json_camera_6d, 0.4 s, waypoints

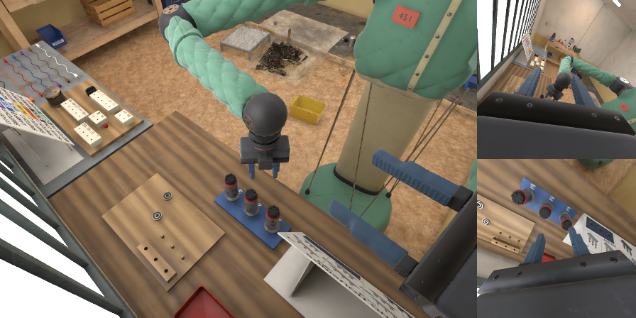R 65 37 747, 5 60 80, 100 -4 -4, 47. L 124 28 288, -65 -52 56, 70 -70 16, 60. Base. Camera 888, -5 -61 -79
{"right": {"position": [0.065, 0.037, 0.747], "rotation": [-0.013, -0.796, 0.606, 0.998, -0.043, -0.035], "gripper": 0.047}, "left": {"position": [0.124, 0.028, 0.288], "rotation": [-0.308, -0.497, -0.812, 0.697, -0.698, 0.163], "gripper": 0.060}, "base": [0.000, 0.000, 0.000]}

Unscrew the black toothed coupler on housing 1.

{"right": {"position": [0.074, 0.058, 0.752], "rotation": [0.644, -0.628, 0.437, 0.763, 0.487, -0.425], "gripper": 0.047}, "left": {"position": [0.125, 0.028, 0.288], "rotation": [-0.308, -0.496, -0.811, 0.697, -0.698, 0.163], "gripper": 0.060}, "base": [0.000, 0.000, 0.000]}
